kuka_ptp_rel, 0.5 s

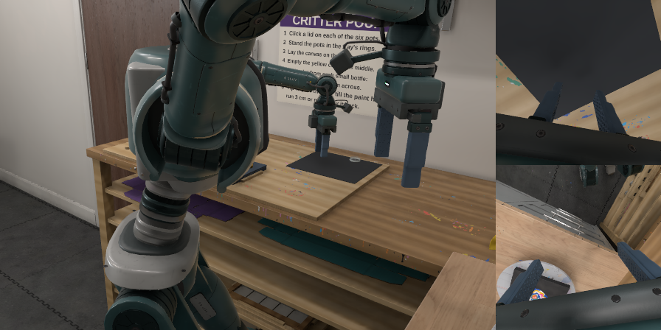R joints -10 129 34 122 -48 85 -135, 325 -261 302, 0 0 -100, 0 100 0, 110. L joints 105 89 -114 98 -90 81 18, 372 508 72, 0 -1 -100, 15 -99 1, 47. Torso joints 413. Base. Camera 108 -835 500, 2 94 -34, 100 -2 2

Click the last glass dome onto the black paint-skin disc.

R: PTP_REL {A1 0.01, A2 0.05, A3 0.02, A4 -0.08, A5 0.06, A6 0.04, A7 -0.04}
L: PTP_REL {A1 -5.70, A2 -23.35, A3 -5.86, A4 -39.64, A5 16.33, A6 -6.29, A7 -13.05}
